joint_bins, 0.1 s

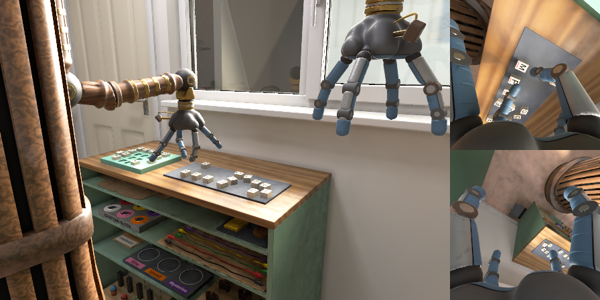R joints 87 87 -121 132 66 -70 -40, 416 -417 319, 0 0 -100, 0 100 0, 195, tips 0 -110 179, 109 0 179, 0 109 179, -109 0 179. L joints -38 -8 38 103 5 -97 -97, 491 273 88, 0 0 -100, 14 99 0, 37, tips 0 28 179, 143 0 160, 0 -28 179, -146 0 158. Torso joints 621. Base. Camera -180 -648 419, 66 70 -26, 73 -69 -1

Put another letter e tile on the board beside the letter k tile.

128 128 128 128 128 128 128 255 128 128 128 128 128 128 128 128 128 128 128 128 124 133 122 124 125 129 132 48 128 128 128 128 128 128 128 128 128 128 128 128 128 128 128 128
